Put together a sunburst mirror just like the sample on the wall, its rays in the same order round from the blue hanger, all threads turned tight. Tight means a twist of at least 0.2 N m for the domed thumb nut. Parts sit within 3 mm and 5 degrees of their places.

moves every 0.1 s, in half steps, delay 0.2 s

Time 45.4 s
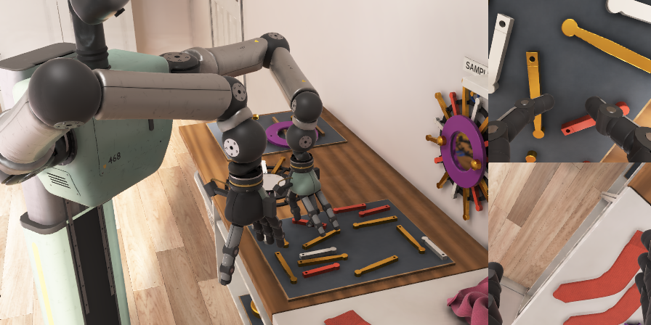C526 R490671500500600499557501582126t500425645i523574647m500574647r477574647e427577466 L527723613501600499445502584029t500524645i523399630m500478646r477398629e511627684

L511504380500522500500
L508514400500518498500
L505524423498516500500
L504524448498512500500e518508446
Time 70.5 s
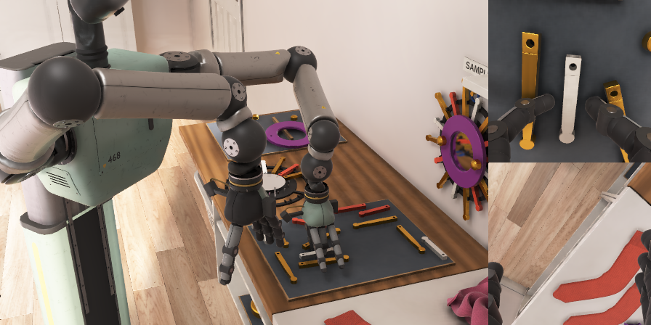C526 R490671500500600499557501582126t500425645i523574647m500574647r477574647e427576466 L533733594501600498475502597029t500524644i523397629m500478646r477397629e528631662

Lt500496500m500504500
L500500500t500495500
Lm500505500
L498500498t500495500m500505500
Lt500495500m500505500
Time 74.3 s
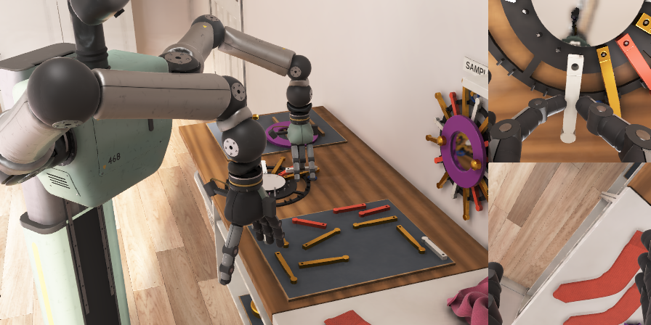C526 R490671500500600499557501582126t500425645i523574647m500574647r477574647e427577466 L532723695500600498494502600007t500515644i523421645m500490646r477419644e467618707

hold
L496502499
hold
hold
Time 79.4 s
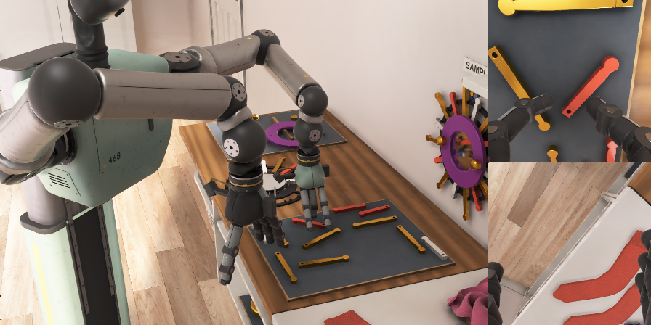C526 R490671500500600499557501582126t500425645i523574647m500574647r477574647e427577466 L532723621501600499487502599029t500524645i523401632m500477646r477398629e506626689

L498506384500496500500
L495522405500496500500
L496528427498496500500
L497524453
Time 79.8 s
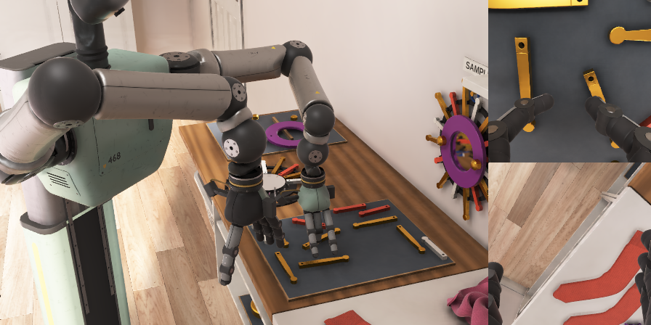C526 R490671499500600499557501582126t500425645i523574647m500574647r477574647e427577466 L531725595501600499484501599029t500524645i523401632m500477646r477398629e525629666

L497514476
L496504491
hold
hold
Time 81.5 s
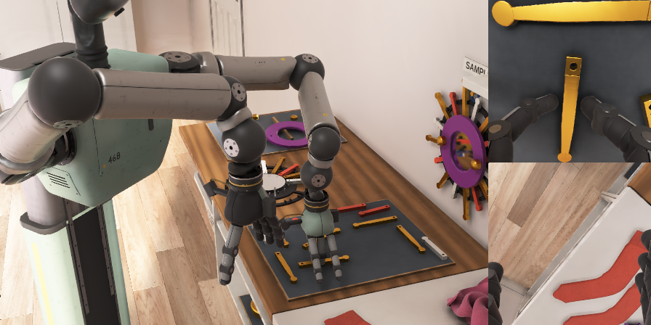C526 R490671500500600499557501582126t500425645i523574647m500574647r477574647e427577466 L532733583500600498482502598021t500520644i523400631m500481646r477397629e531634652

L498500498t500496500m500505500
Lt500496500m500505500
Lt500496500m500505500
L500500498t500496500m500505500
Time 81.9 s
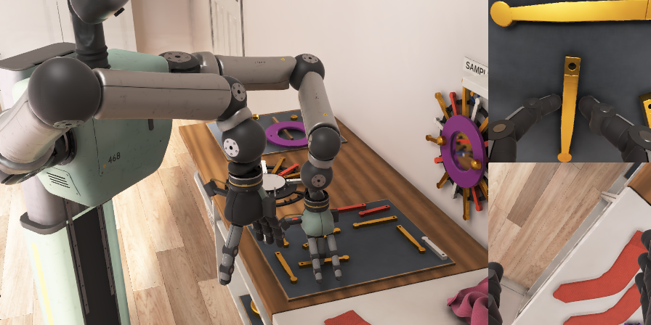C526 R490671500500600499557501582126t500425645i523574647m500574647r477574647e427577466 L532733584500600498483502599015t500518644i523401632m500485647r477397629e531634652

L498500498t500501500m500501499
Lt500494498i500498498m500510496r500503502
Lt500488495i500501501m500519490r500506505
L498500500t500484493i500504503m500524487r500506505
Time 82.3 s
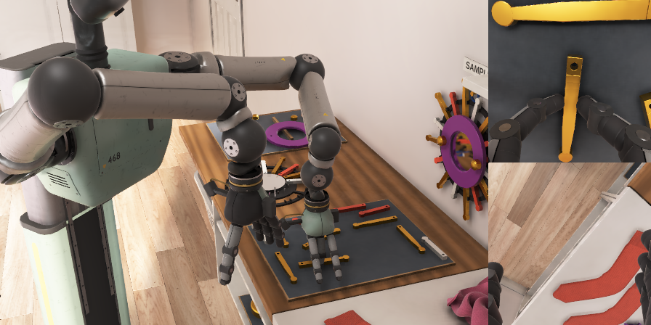C526 R490671500500600499557501582126t500425645i523574647m500574647r477574647e427577466 L532733583500600498483502599010t500516645i523401632m500488647r477397629e532634652

Lt500484493i500506505m500523488r500506505
L496498499t500484493i500506505r500506505
L496488501i500507505r500507505
L497474505500502498500i500504503r500507504
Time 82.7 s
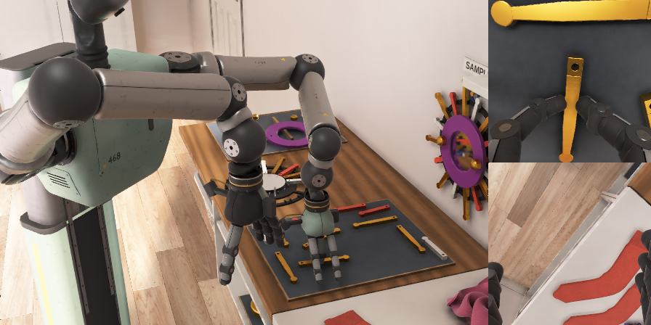C526 R490671500500600499557501582126t500425645i523574647m500574647r477574647e427577466 L532733583500600498483502599007t500515644i523404635m500490646r477402633e531634652

L499456521500504498500i500502502r500507504
L497446540500506500500r500507504e486466538
L496454563500510500500r500507504e476458557
L497472583500514500500i500501501r500507504
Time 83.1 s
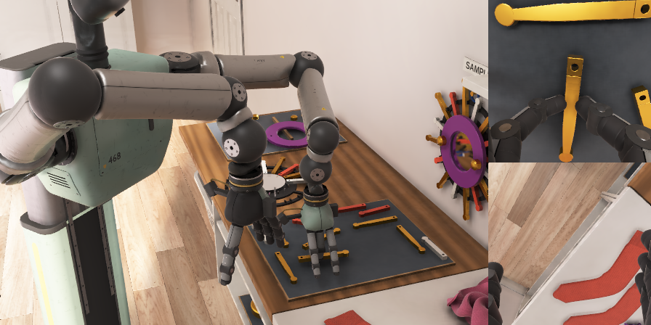C526 R490671500500600499557501582126t500425645i523574647m500574647r477574647e427576466 L532728585501600498485502599007t500515644i523411640m500490646r477412639e531632655

L497486603502516500500i500503502r500507503
L498494615502516500500
L497498622500516500500i500501500
L495498622500516500500
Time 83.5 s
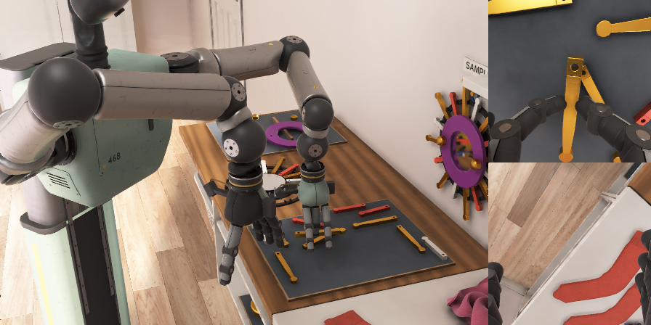C526 R490671500500600499557501582126t500425645i523574647m500574647r477574647e427577466 L531721602501600498494502600007t500515644i523412641m500490646r477419644e522626672

L495498622502516500500i500500499
L497498620502516500500i500503502
L499498621502516500500i500506503
L497500620502516500500
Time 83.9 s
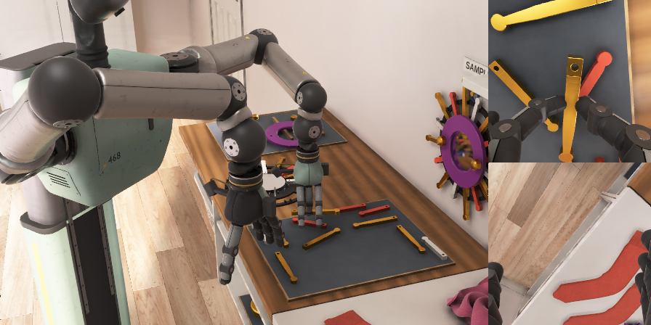C526 R490671500500600499557501582126t500425645i523574647m500574647r477574647e427577466 L531721629500600498506502600007t500515644i523414641m500490646r477422645e502625692

L497500620502516500500i500503501
L497498620500516500500i500502501
L499498619500518498500i500503501
L497498613502516498500
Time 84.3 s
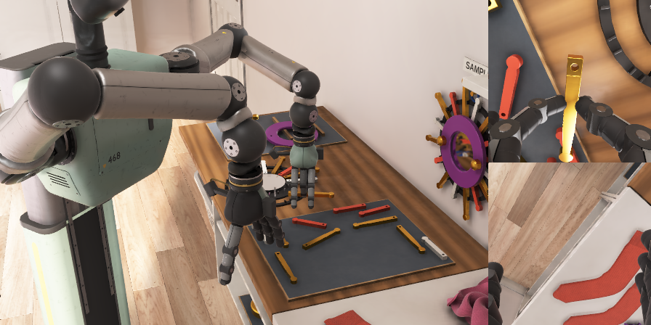C526 R490671500500600499557501582126t500425645i523574647m500574647r477574647e427577466 L531721655499600498518502598007t500515644i523419644m500490646r477422645e482623703

L497500593502514500500
L497504568502512500500e479500505
L499518548502508500500
L498530527502504500500
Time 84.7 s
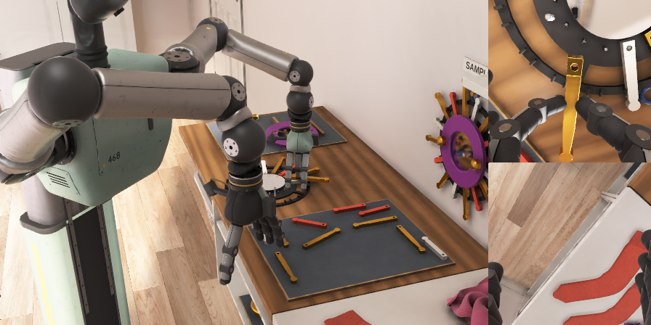C526 R490671500500600499557501582126t500425645i523574647m500574647r477574647e427577466 L530721679499600498529502596007t500515644i523422645m500490646r477422645e470620707

L496530511
L497522503
L498510498500500498500
hold
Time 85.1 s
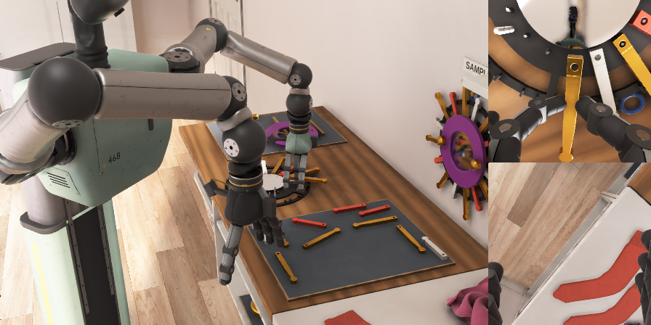C526 R490671500500600499557501582126t500425645i523574647m500574647r477574647e427577466 L530727686499600499533502594007t500515644i523423645m500490646r477422645e469620707

hold
hold
L499504496
L499508494500502500500
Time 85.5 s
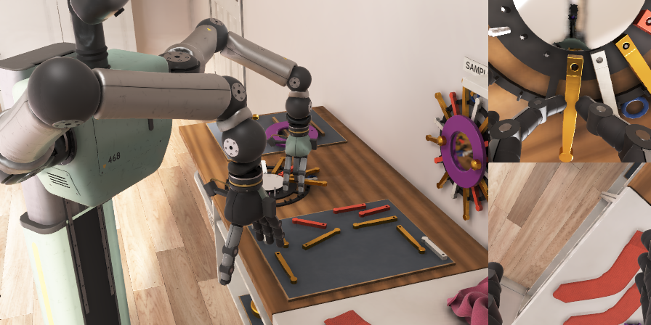C526 R490671500500600499557501582126t500425645i523574647m500574647r477574647e427577466 L530728686500600499533502594007t500515644i523423645m500490646r477422645e469621707

L499508496
L498506498500500500500
L498506500
L498508500
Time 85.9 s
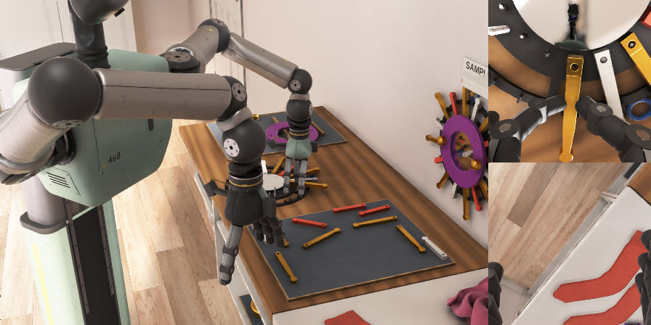C526 R490671500500600499557501582126t500425645i523574647m500574647r477574647e427577466 L531730685499600498534502594007t500515644i523423645m500490646r477422645e470621707

L498508498
L498506498
L498504498
hold
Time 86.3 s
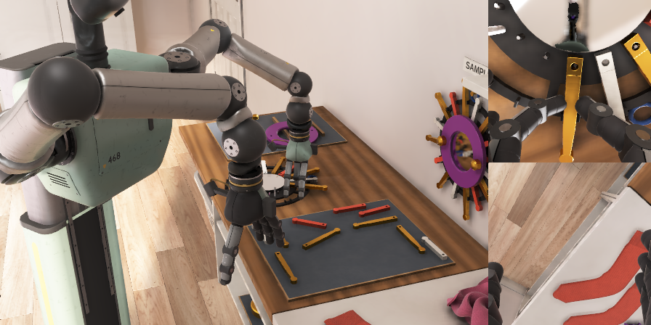C526 R490671500500600499557501582126t500425645i523574647m500574647r477574647e427577466 L530732685499600498534502594007t500515644i523423645m500490646r477422645e471621706

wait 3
L498500498t500488495m500517493
Lt500496499m500506498
Lt500501500m500499500
L498496498
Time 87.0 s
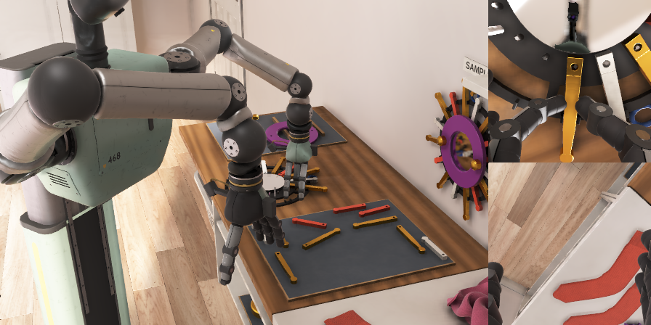C526 R490671500500600499557501582126t500425645i523574647m500574647r477574647e427577466 L530733685500600499534502594007t500515644i523423645m500490646r477422645e472621706

Lt500501500
L498494500m500499499
L498486500t500503500i500498499m500497500r500498499
L498474500500502500500t500507500i500491495m500491500r500491496
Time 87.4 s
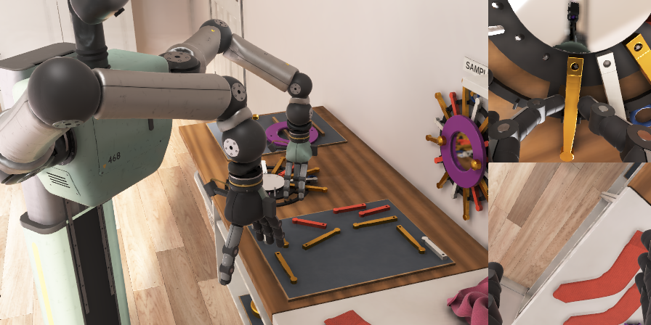C526 R490671500500600499557501582126t500425645i523574647m500574647r477574647e427577466 L530733685499600498534502594011t500517645i523423645m500488646r477422645e472621706

L501458496500510500500t500509500i500486492m500490501r500487493e492498502
L510448490500522500500t500506500i500486492r500483490e498500500
L524460478500540500500t500502500i500484490r500484490
L536476467502560500500i500488492r500488491
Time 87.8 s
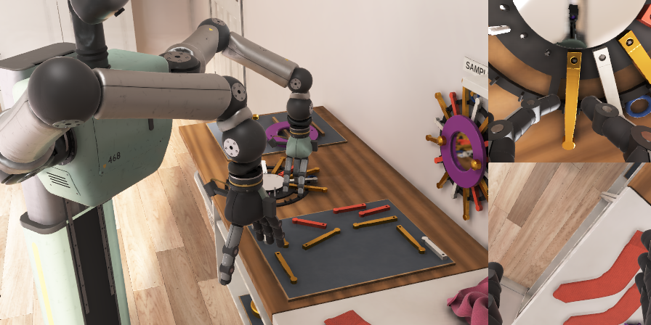C526 R490671500500600499557501582126t500425645i523574647m500574647r477574647e427577466 L531728685499600498537502593023t500522645i523416642m500481646r477415642e470621707

L551488455502578500500i500492493
L562496447502588500500i500496497r500496497
L565498444500590500500i500498498
L567496442500594500500i500497497r500499499
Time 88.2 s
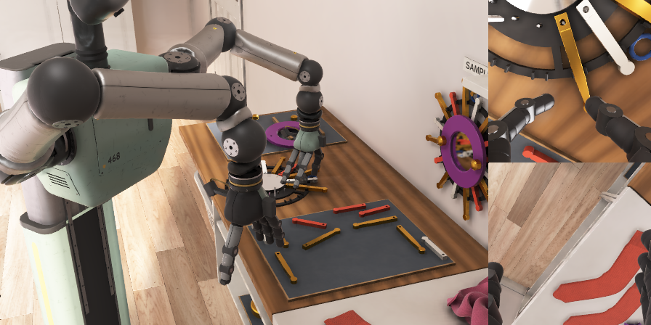C526 R490671500500600499557501582126t500425645i523574647m500574647r477574647e427577466 L537722680499600499566501575029t500524645i523400632m500478647r477400632e478620704

L567496442502592498500
L567498442502590498500i500499499
L567498444502592500500
L567498444502590498500
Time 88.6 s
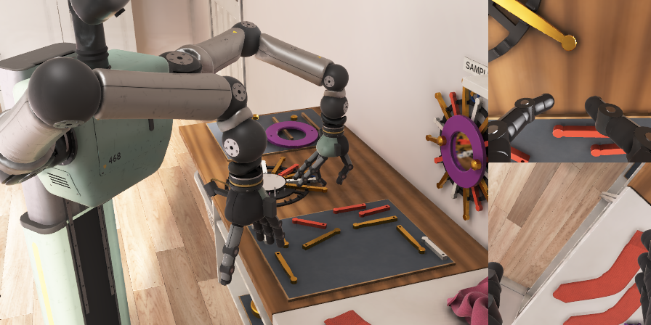C526 R490671500500600499557501582126t500425645i523574647m500574647r477574647e427577466 L552722668498600499599502516029t500524645i523398630m500477647r477398630e495622697

L567500442502592498500
L562502447502590498500e563514442
L553512453502582498500e555508444
L542522461502570498500
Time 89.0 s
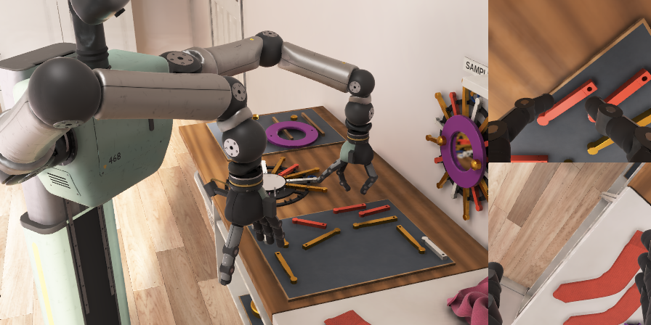C526 R490671500500600499557501582126t500425645i523574647m500574647r477574647e427577466 L569722654498600501582502442029t500524645i523397629m500477647r477398629e510627685

L527524473500552500500
L513518487500530500500
L505508495500514498500
hold
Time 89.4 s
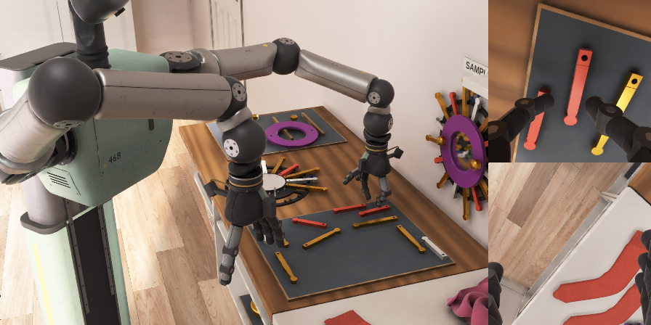C526 R490671500500600499557501582126t500425645i523574647m500574647r477574647e427577466 L579727645498600502542503409029t500524645i523397629m500477647r477398629e519629675

hold
hold
L497504497t500499500m500502500
L495510497t500498500m500503499
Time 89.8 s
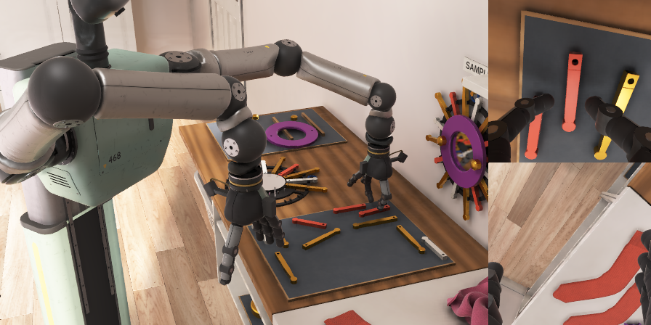C526 R490671500500600499557501582126t500425645i523574647m500574647r477574647e427577466 L580728645499600502536502407029t500524645i523397629m500477647r477398629e520630674

L495514497t500493498i500503503m500511496r500503503
L498516498t500498500i500500501m500502500r500499500
L498514498t500495499i500502501m500507499r500501501
L498510498t500501501i500499499m500496502r500499499
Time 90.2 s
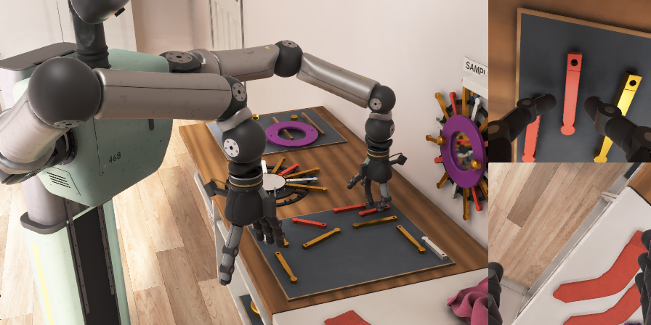C526 R490671500500600499557501582126t500425645i523574647m500574647r477574647e427577466 L580730644499600502536502407024t500522645i523397629m500481646r477398629e520630674

Lr500499499
Li500497498
Li500497497
Lt500502501i500498498
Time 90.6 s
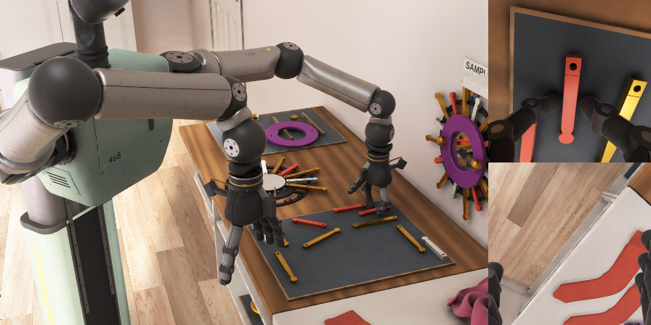C526 R490671500500600499557501582126t500425645i523574647m500574647r477574647e427577466 L580733644499600502536502407019t500519644i523400632m500482646r477400631e520631673

Lt500500501m500501500
L496500499t500496500m500505500r500499499
L496500499500502500500
Lt500496500m500505500
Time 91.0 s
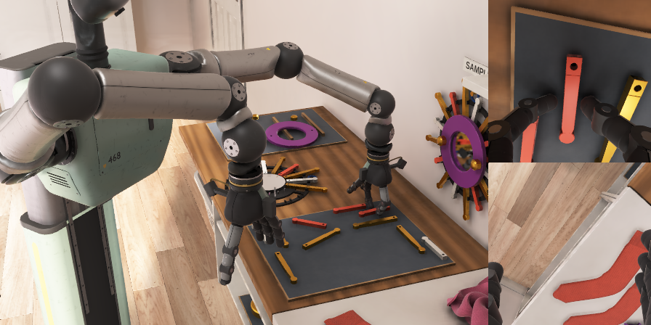C526 R490671500500600499557501582126t500425645i523574647m500574647r477574647e427577466 L580733644499600502536502407021t500520645i523397629m500481646r477399630e520631673

L497500503t500496500m500505500
Lt500496500m500505500
Lt500496500m500505500r500498498
Lt500498500m500503499
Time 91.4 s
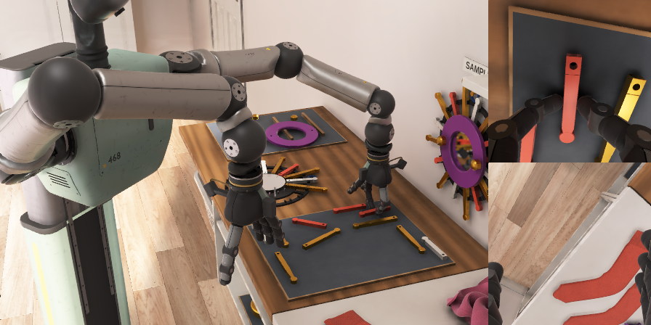C526 R490671500500600499557501582126t500425645i523574647m500574647r477574647e427577466 L580733644499600502535502406012t500516645i523397629m500487647r477399631e520631673

Lt500494497i500504503m500510495r500501500
Lt500489495i500506505m500517492r500503503
Lt500488494i500506505m500518491r500506505
L496500501t500488495i500506505m500518492r500506504
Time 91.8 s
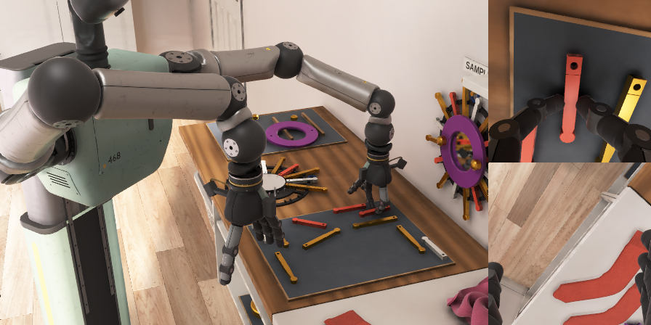C526 R490671500500600499557501582126t500425645i523574647m500574647r477574647e427577466 L580733644499600502535502406009t500515645i523399631m500489646r477402633e520631673

L496498501i500506505r500506504
L496488501502498500500i500507505r500505503
L495474503502494500500i500507504r500507504
L483456508500482500500i500507504r500507504
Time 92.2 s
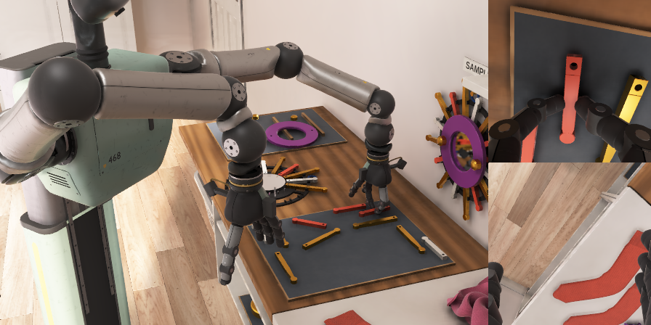C526 R490671500500600499557501582126t500425645i523574647m500574647r477574647e427577466 L580733644499600502536502407007t500514644i523406636m500489646r477409638e520631673

L469446515500466500500i500507504r500507504
L451456528500446500500i500507504r500506503
L437472537498428500500i500507504r500505503
L424488546498420500500
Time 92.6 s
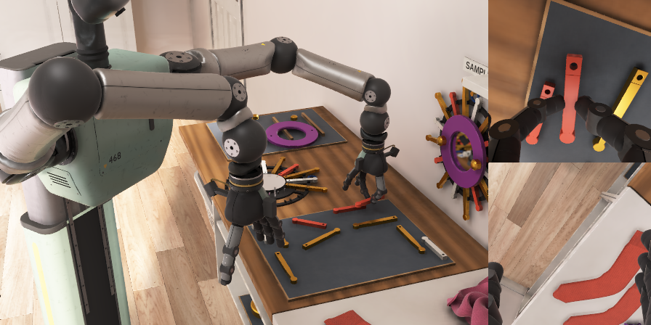C526 R490671500500600499557501582126t500425645i523574647m500574647r477574647e427577466 L576725646499600502548503412007t500514644i523413641m500489646r477415642e517629678

L417496550498416500500i500504502r500504501
L410500554498414502500r500501500
L409498552498414502500e426484552
L407498552500412502500r500501500e421486549
